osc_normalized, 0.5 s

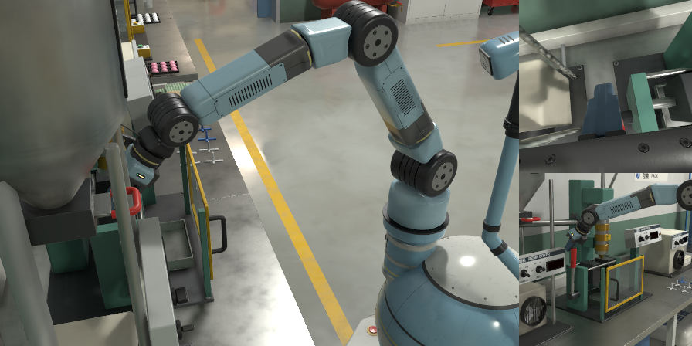R 618 709 1142, 46 47 -75, 71 -71 0, 0. Camera -134 1352 1779, 44 -73 -52, -86 -51 -1

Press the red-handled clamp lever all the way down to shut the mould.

[-0.310, -0.315, -0.076, -0.014, 0.009, 0.001, 0.97]
